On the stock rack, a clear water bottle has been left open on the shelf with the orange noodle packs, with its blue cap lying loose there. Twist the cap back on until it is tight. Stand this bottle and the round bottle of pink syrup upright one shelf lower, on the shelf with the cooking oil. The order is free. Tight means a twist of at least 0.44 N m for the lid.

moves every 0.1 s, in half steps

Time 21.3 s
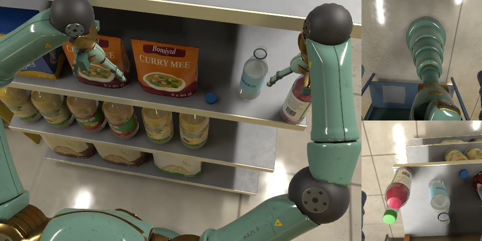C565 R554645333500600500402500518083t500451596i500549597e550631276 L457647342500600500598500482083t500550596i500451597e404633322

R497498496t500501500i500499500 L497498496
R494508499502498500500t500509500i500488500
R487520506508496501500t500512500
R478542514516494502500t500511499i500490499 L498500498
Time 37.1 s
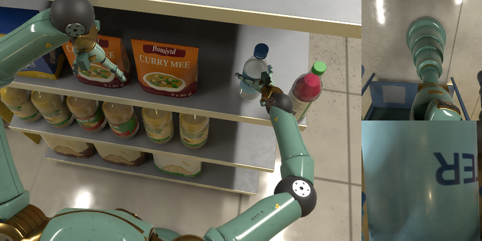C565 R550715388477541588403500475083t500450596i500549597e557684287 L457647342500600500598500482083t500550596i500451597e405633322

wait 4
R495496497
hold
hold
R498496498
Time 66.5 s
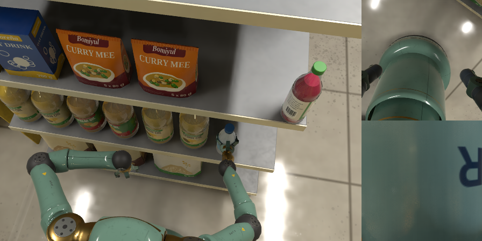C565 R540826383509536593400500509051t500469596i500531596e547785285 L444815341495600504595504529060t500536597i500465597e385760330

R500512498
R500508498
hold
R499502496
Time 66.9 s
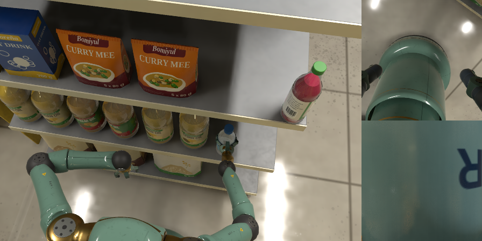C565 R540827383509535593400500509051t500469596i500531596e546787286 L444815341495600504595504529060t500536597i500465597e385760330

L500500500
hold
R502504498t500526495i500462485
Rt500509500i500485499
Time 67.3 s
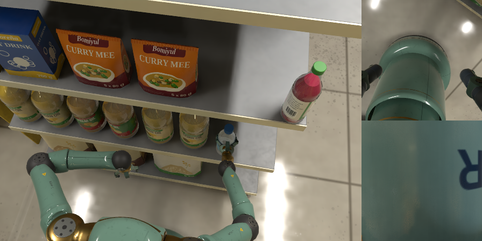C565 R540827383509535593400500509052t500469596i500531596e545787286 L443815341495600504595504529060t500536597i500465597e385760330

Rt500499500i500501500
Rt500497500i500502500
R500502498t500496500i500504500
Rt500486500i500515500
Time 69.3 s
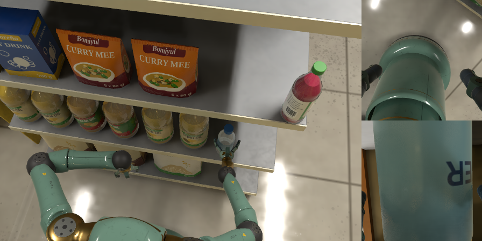C565 R540828378509536593400500509083t500450596i500548597e548787280 L444815341495600504595504529060t500536597i500465597e385760330

R495486426
R501474427500502500500
R511450438502506500500
R520428446502508500500
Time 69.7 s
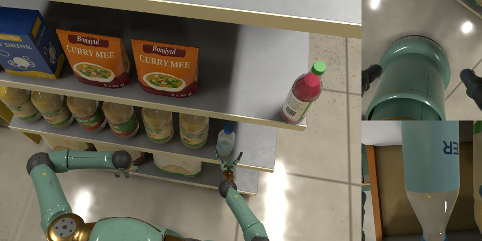C565 R541820362511535593401500512083t500450596i500549597e556783268 L444815341495600504595504529060t500536597i500465597e385760330

R525412454502510500500
R528406455500512500500
R530402457502512500500
R530400457502510500500
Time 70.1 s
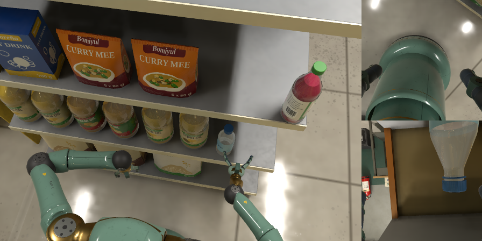C565 R547803354518535592402500519083t500450596i500549597e565767260 L444815341495600504595504529060t500536597i500465597e385760330

R526400460502510500500
R523400464502512500500
R516398473500512500500
R510394484500510500500
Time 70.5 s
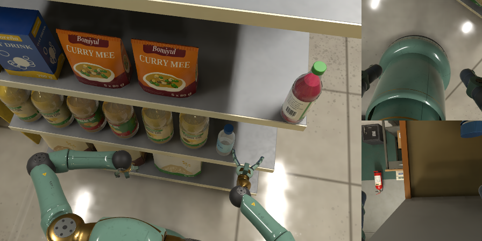C565 R552782346526534590404500527083t500450596i500549597e570747255 L444815341495600504595504529060t500536597i500465597e385760330

R503390491500510500500
R499388496502510500500
R498388498502510500500
R500388500500510500500
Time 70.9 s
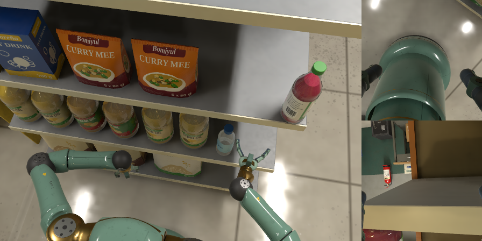C565 R552756346533534588406500535083t500450596i500549597e570738253 L444815341495600504595504529060t500536597i500465597e385760330

R500390500500510500500
R500392498500510500500e502550550
R505394495500508500500
R515396494500506500500
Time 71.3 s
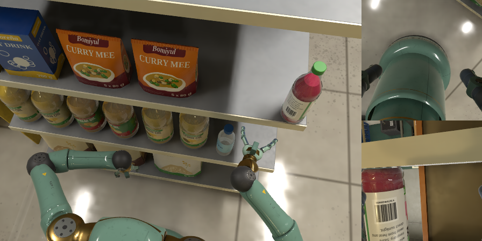C565 R554733345539534586409500541083t500450596i500549597e570746261 L444815341495600504595504529060t500536597i500465597e385759330

R535404491500504500500
R551410488
R561414487
R561422487
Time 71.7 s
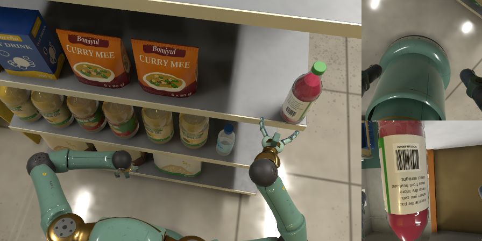C565 R565714343540534585409500542083t500450596i500549597e570744267 L444815341495600504595504529060t500536597i500465597e385759330

R547442489
R529462493
R514480496
hold
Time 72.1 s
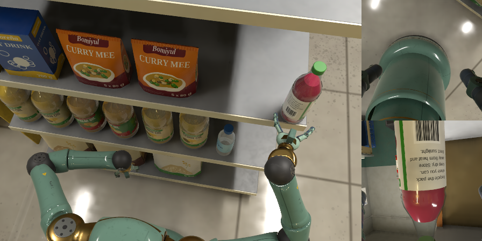C565 R570708342540534585409500542083t500450596i500549597e569742270 L444815341495600504595504529060t500536597i500465597e385759330

hold
hold
R503498510
R510498525500502500500
R519498544
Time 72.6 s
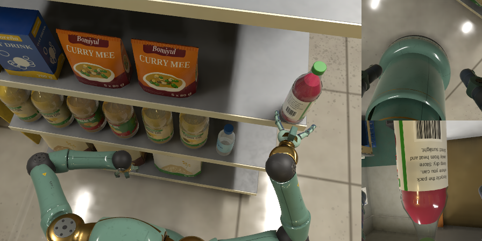C565 R571707344540534585409500542083t500450596i500549597e569743273 L444815341495600504595504529060t500536597i500465597e385759330

R525498557
R528498561
R525498559
R524498553
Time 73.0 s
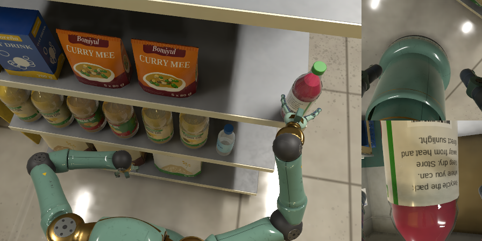C565 R577708356540535585410500543083t500450596i500549597e566743284 L444815341495600504596504529060t500536597i500465597e385759330

R521498547
R515498534
R510498523
R503498510
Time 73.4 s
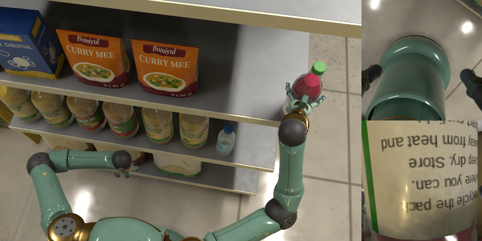C565 R582708366540534585410500543083t500450596i500549597e563742290 L444815341495600504595504529060t500536597i500465597e385759330

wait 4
Rt500505500i500495500
hold
Rt500504500i500495500
Rt500504500i500495500
Rt500504500i500495500
Ri500495500
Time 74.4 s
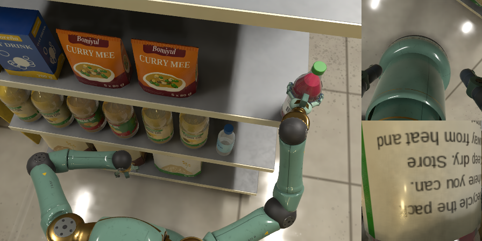C565 R582708366540534585410500543072t500458597i500541597e563742290 L444815341495600504595504529060t500536597i500465597e385759330

Rt500503500i500495500
Rt500501500i500499500
Rt500514501i500477500
Rt500529499i500457492
Rt500538494i500446480
hold
Rt500538492i500446478
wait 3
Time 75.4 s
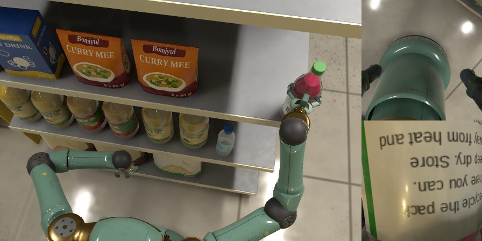C565 R582708366540534585410500543066t500462597i500539597e563742290 L444815341495600504595504529060t500536597i500465597e385759330

R498492498
R498484498
R496474499
R495464495
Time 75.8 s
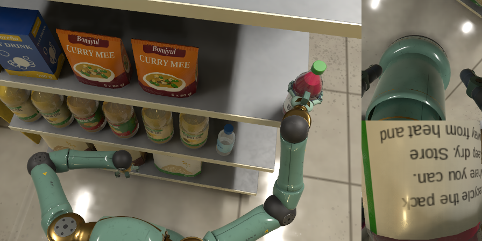C565 R582706367540535585410500543066t500462597i500539597e563740291 L444815341495600504595504529060t500536597i500465597e385759330

R495466493
R495472495
R495482497
hold
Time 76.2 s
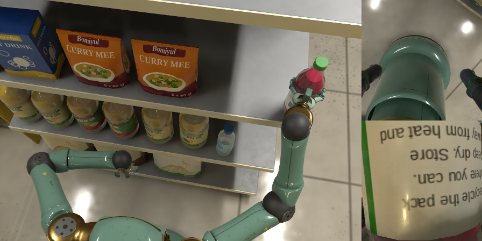C565 R582701367540534585410500543066t500462597i500539597e561737293 L444815341495600504595504529060t500536597i500465597e385759330

hold
hold
hold
hold
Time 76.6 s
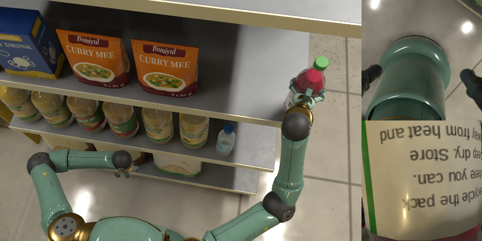C565 R582701366540534585410500543066t500462597i500539597e561737293 L444815341495600504595504529060t500536597i500465597e385759330

R495494495
hold
hold
hold
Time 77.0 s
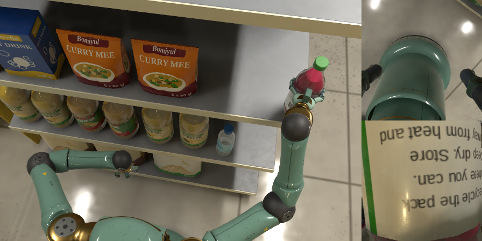C565 R582701366540534585410500543066t500462597i500539597e562737293 L444815341495600504595504529060t500536597i500465597e385759330

R493494481500502500500
R488494459500504500500
R481496430500508500500
R476500411500510498500
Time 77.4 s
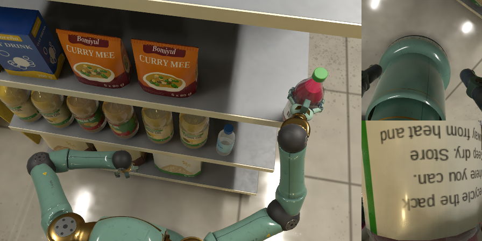C565 R579701356544534583412500547066t500462597i500539597e564739288 L444815341495600504595504529060t500536597i500465597e385759330

R474516411500512500500
R478538422500514500500
R484568446500514500500
R487592466500514500500
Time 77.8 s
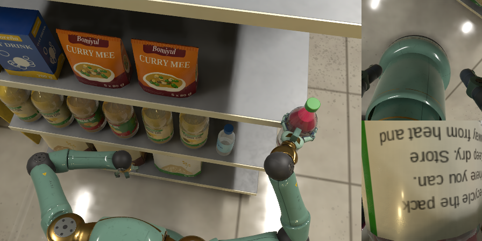C565 R576710343551534579416500554066t500462597i500539597e569743271 L444815341495600504595504529060t500536597i500465597e385759330

R491604483
R493604493e497440389
R495606497500498500500e489432417
R497608496500496500500e489456453
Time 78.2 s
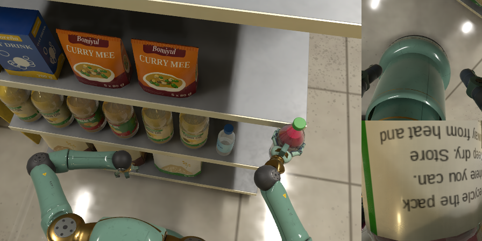C565 R575736342553534578417500556066t500462597i500539597e569733249 L444815341495600504595504529060t500536597i500465597e385760330

R499608496500496500500
R497608496498496500500
R498608498500496500500
R498606498500496500500
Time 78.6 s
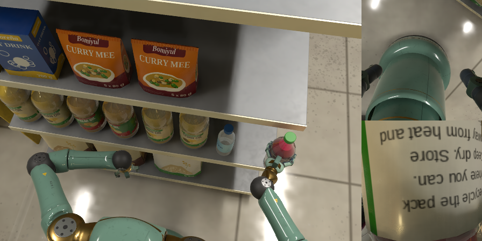C565 R575757342551534579416500554066t500462597i500539597e568732247 L444815341495600504595504529060t500536597i500465597e385760330

R498606498500496500500
R498606498500496500500
R498606500500496500500
R495602507500496498500
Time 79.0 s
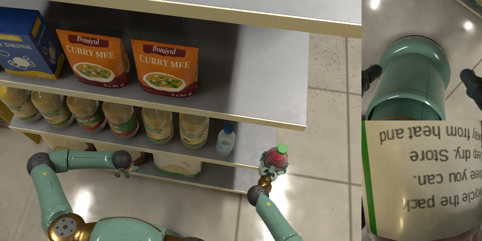C565 R575784342548534581414500551066t500462597i500539597e570741252 L444815341495600504595504529060t500536597i500465597e385760330

R489594522500494498500
R484586539500492500500
R479578558500492500500
R476572568500492500500
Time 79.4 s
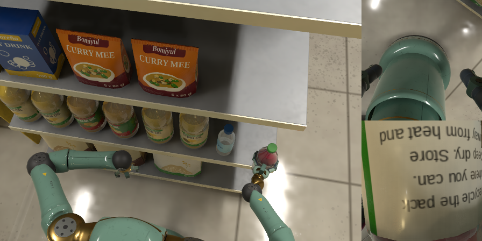C565 R572804353544534583411500547066t500462597i500539597e568758260 L444815341495600504595504529060t500536597i500465597e385760330

R483560571500492500500
R493548572500494500500e467560564
R509532569502496500500e470542565
R518518566
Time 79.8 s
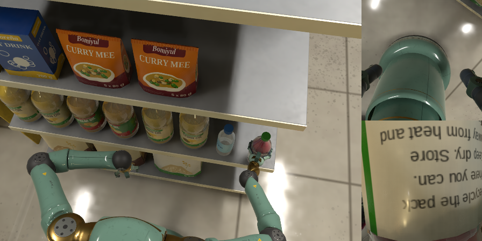C565 R571814366540534585410500543066t500462597i500539597e562771273 L444815341495600504595504529060t500536597i500465597e385760330

R522512551
R516510536
R509512517
R503512506
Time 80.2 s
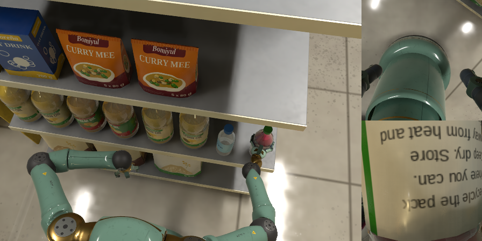C565 R575819375540534585410500543066t500462597i500539597e557776281 L444815341495600504595504529060t500536597i500465597e385760330

R500508498
R498502498
R497502496
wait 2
R497502496t500520499i500468496
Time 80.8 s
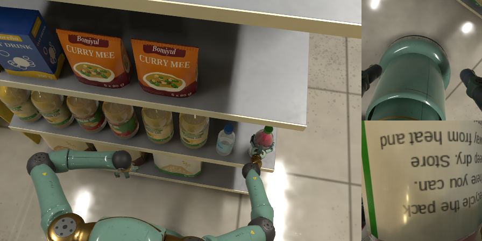C565 R575820375540534585410500543066t500462597i500539597e556777282 L444815341495600504595504529060t500536597i500465597e385760330

Rt500501500i500500501
Rt500498500i500502500
Rt500496500i500504500
Rt500491500i500508500
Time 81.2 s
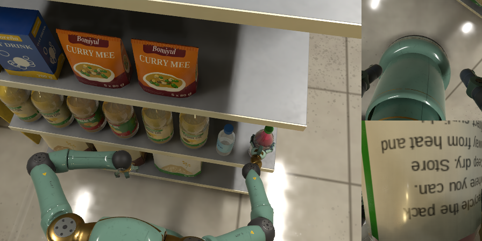C565 R575820375540534585410500543072t500458596i500542597e556777282 L444815341495600504595504529060t500536597i500465597e385760330

Rt500490500i500508500
Rt500493500
Rt500499500
R497498494
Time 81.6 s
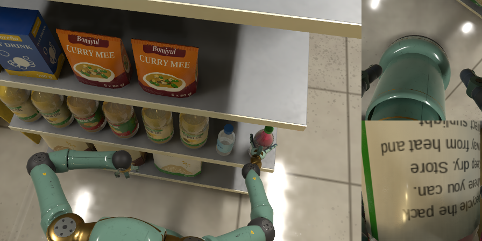C565 R575820375540534585410500543083t500449597i500550597e556777282 L444815341495600504595504529060t500536597i500465597e385760330

R494496485
R488496472
R479498455
R471496442
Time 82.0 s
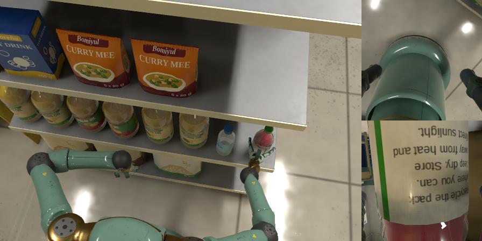C565 R573820371540534585410500543083t500451597i500550597e558777277 L444815341495600504595504529060t500536597i500465597e385760330

R468494434
R464492427
R464488421
R467488428
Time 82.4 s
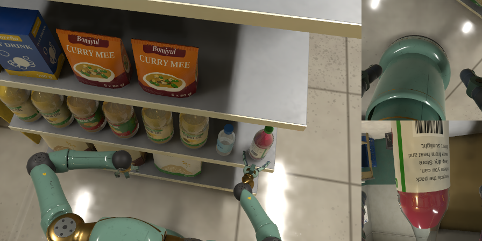C565 R566819357540534585410500543083t500451597i500550597e563772265 L444815341495600504595504529060t500536597i500465597e385760330

R474490447
R485492468
hold
R497498496
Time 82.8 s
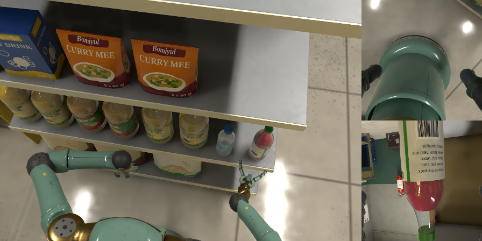C565 R562818347540534585410500543083t500451597i500550597e564769261 L444815341495600504595504529060t500536597i500465597e385760330

hold
hold
hold
hold
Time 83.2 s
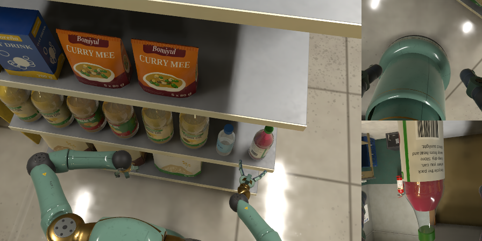C565 R562818347540534585410500543083t500451597i500550597e564769261 L444815341495600504595504529060t500536597i500465597e385760330

R500498500
hold
R500498500
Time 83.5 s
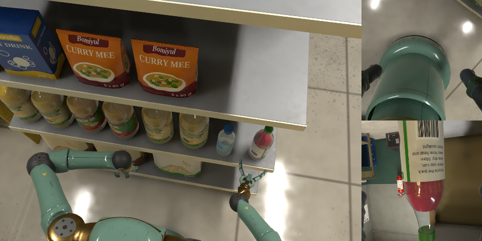C565 R562818347540534585410500543083t500451597i500550597e564769261 L444815341495600504595504529060t500536597i500465597e385760330

hold
hold
hold
hold
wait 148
done
